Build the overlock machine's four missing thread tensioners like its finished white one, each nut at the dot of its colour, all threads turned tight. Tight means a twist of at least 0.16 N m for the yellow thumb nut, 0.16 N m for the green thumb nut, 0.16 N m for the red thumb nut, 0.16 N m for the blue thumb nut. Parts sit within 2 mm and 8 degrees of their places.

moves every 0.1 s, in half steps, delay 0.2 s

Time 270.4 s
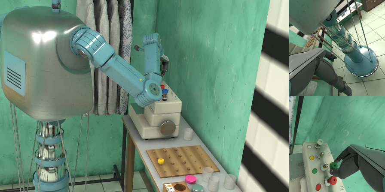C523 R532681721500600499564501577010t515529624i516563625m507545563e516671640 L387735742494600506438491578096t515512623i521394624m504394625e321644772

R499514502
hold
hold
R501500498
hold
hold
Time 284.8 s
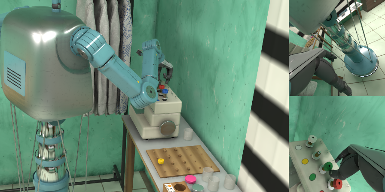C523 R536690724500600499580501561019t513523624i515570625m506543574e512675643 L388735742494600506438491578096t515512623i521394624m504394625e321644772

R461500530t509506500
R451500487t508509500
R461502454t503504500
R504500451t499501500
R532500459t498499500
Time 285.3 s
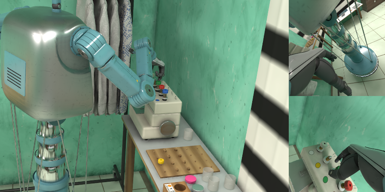C523 R527690728500600500579500561018t516524624i515570625m506543574e510676649 L387735742494600506438491578096t515512623i521394624m504394625e321644772

R537502453
R537502468i499492499
R549500513i499493499
R538498548i500498500
R497500547
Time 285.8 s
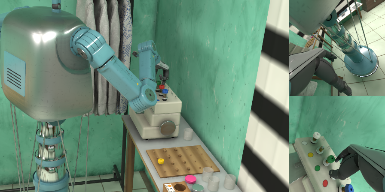C523 R532690718500600500579500561019t515524624i515571625m506543574e511677638 L388735741494600506438491578096t515512623i521394624m504394625e321644772

R469500540i500501500
R467498545t505503500
R471498538t510505500
R471500510t512510500
R482502477t505507499
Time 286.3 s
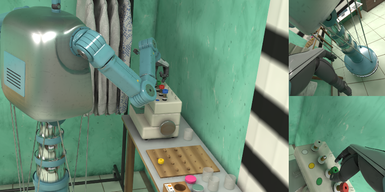C523 R532690729500600500579500561026t509516625i515570625m506543574e511675648 L387735741494600506438491578096t515512623i521394624m504394625e321644772

R505500460t500501500
R517500467500480500500t498499500
R513502485499442502500
R504500495500414500500t498499500
R501498498500404500500
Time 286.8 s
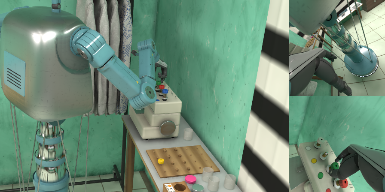C523 R531690724500600500572500569017t516525624i515570625m506543574e510676644 L387735742494600506438491578096t515512623i521394624m504394625e321644772

R500498500500404500500
R502498501502404501500
R502500501502404501500
R500500500500404500500
R499500502500424500500
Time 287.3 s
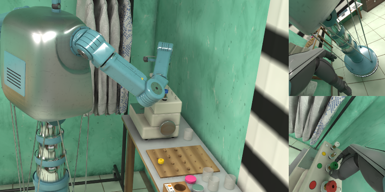C523 R531690724500600500495501600018t515524624i515570625m506543574e518668635 L387735742494600506438491578096t515512623i521394624m504394625e321644772

R499498502502460501500
hold
hold
hold
Rt500503500i500498500
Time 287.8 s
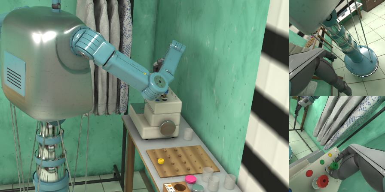C523 R531690724500600500454500589018t515524624i515570625m506543574e521663641 L387735742494600506438491578096t515512623i521394624m504394625e321644772

Rt500505500i500496500
Ri500496500
Rt500504500i500495500
Rt500499500i500495500
Rt501510497i501490497m500500499
Rt502522493i503480493m500500497
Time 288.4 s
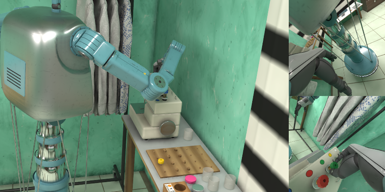C523 R531690724500600500454500589012t515528625i515566626m506543574e521664641 L387735742494600506438491578096t515512623i521394624m504394625e321644772

Rt503531488i505472488
R500500500500504500500m500500497
R500502500500518500500t503530488i505471488m500500497
R498502499500534500500t503527490i505474490m500500497
R498502499500544500500t503528489i505473489m500500497
R497502500500546500500t504529488i502471487m500500497
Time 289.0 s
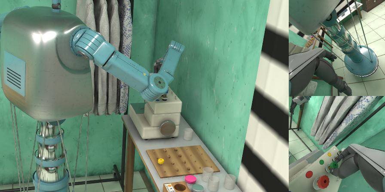C523 R531690724500600500462500592009t515530624i517564625m506544570e521664640 L387735742494600506438491578096t515512623i521394624m504394625e321644772

R500502500500546500500t506529488i499472487m500500497
R506502500500546500500i505473488m500500497
R503502500500546500500t508527490i504476490m500500497
R500502500500546500500t508529488i502473488m500501498
R500502500498546499500t510529488m500501498
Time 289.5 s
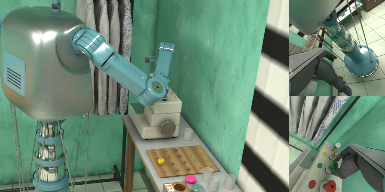C523 R531690724500600500502500600007t512531624i519563625m506544565e519667635 L387735742494600506438491578096t515512623i521394624m504394625e321644772

R503502500498546499500m500501499
R503500500500546500500i505474489
R501500498500544500500
R501502498500534500500
R501502498500522500500
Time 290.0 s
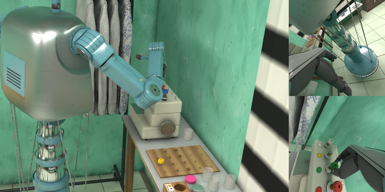C523 R531690724500600500542500591008t511531624i515563625m506545563e516671635 L387735742494600506438491578096t515512623i521394624m504394625e321644772

R501500498500516500500t511529488
R501500498500516500500
R501502498500516500500
R500502500500516500500
R500502500500516500500
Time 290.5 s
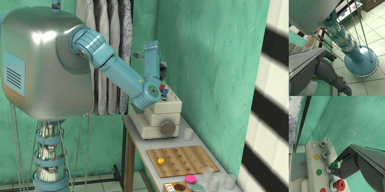C523 R531690724500600500559500581008t511531624i515563625m506545563e514673638 L387735742494600506438491578096t515512623i521394624m504394625e321644772

R500500500500516500500t512530488
R501500498500516500500
R500502500500516500500
R500502500500516500500
R500500500500516500500t513530487
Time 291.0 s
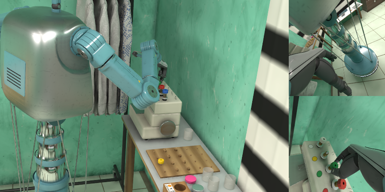C523 R531690724500600500569500572008t511531624i516563625m506545563e513674640 L387735742494600506438491578096t515512623i521394624m504394625e321644772

R500502500499516502500
R500502500500516500500
R500502500500518500500t515530487
R500502500498518499500
R500500500498516499500
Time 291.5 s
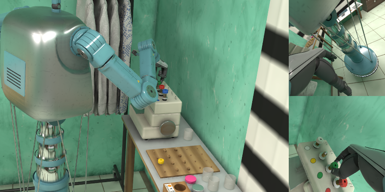C523 R531690724500600500578500562008t511531623i516563625m506545563e512675643 L387735742494600506438491578096t515512623i521394624m504394625e321644772

R500500500500498500500
hold
hold
hold
hold
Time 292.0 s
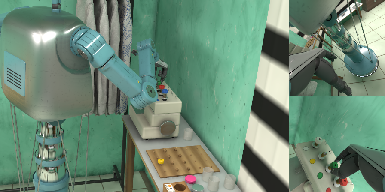C523 R531690724500600500580500560008t513531624i517563625m506545563e512675644 L387735742494600506438491578096t515512623i521394624m504394625e321644772

Rt512524491i503479492
Rt505510498i501492498
Rt500499500i499500500
Rt500499500i499501500
Rt500498500i499502500
Rt501498500i500502500
Rt501496500i500504500
hold
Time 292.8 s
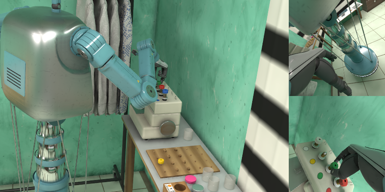C523 R531690724500600500580500560012t512528624i517566625m506545563e511675644 L387735742494600506438491578096t515512623i521394624m504394625e321644772

Rt501496500m500499503
Rt502498500i499500500m500499506
R500498500i499500500
R500476500i499500500m500500506
R502452494502498501500m500500506
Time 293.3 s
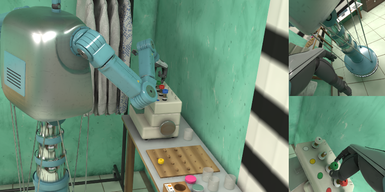C523 R531690724500600500580500559018t513524624i517569625m506544566e511675644 L387735742494600506438491578096t515512623i521394624m504394625e321644772

R511448465502496501500i499501500
R522458430
R527476405499496502500
R531486398497494500500m500500501
R531492398498494499500
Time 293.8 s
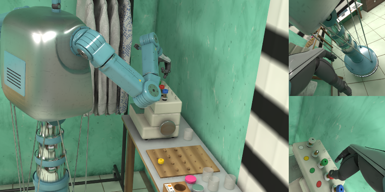C523 R534680714500600501579500561018t515524624i515570625m506544573e515672640 L387735742494600506438491578096t515512623i521394624m504394625e321644772

R531494398500494500500
R531496398
R528498398500494500500
R524512400500494500500
R517528402499494502500
